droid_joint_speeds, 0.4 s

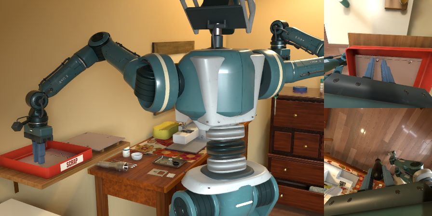R joints 79 111 -45 124 -66 115 -57, 213 -450 1205, 0 0 -100, -97 24 0, 25. L joints 113 8 120 105 -108 -51 13, 297 547 974, -3 6 -100, 92 40 0, 19. Torso joints 470. Base. Camera -865 632 1382, 88 -42 -21, -44 -90 -2

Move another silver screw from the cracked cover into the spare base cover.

[0.00, 0.00, 0.00, 0.00, 0.00, 0.00, 0.00, 1.00, -0.02, 0.01, 0.02, -0.01, 0.02, 0.02, -0.01, 0.83, 0.000, 0.000, 0.000, 0.000]
